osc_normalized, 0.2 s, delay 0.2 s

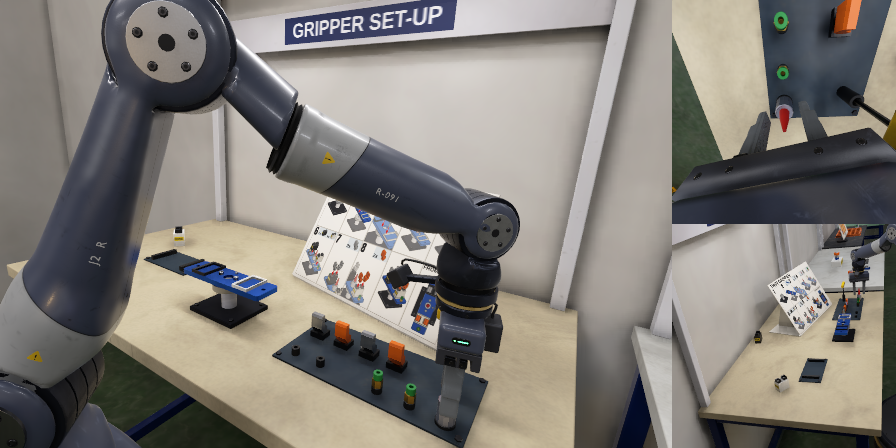R 381 -342 52, 0 0 -100, 97 25 0, 42. Base. Camera -42 -423 373, 82 51 -26, 54 -84 5

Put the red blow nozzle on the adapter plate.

[0.001, -0.001, -0.023, 0.000, 0.000, 0.000, 0.23, 0.000, 0.000, 0.000]
